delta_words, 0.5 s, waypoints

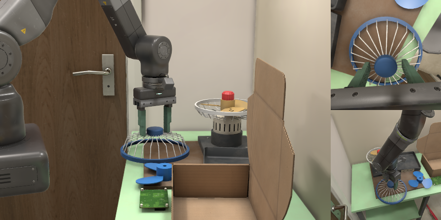R -29 340 1216, 0 100 0, -86 0 -50, 66. Camera 416, 0 23 97, 100 0 0

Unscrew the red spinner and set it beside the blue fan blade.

R right 15 up 54 away 3 cw 9 close 17
